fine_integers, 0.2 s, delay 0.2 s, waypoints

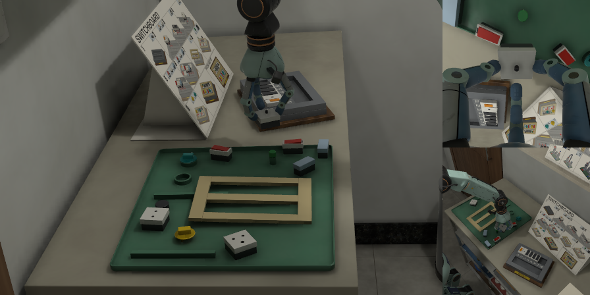R 437 -167 109, 3 -7 -100, 99 -10 4, 40, tips 0 -32 147, 28 17 147, -16 10 143. Base. Camera 293 1327 770, 15 -88 -45, -99 -12 -9
43722,-16715,10864,22782,20557,-371,4009,0,-3212,14658,2821,1719,14666,-1629,975,14268,0,0,0

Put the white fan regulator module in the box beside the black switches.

45237,-28944,10740,22611,20600,-381,2442,0,-2331,14369,1939,592,14254,-1588,894,14220,-11,-9,-1
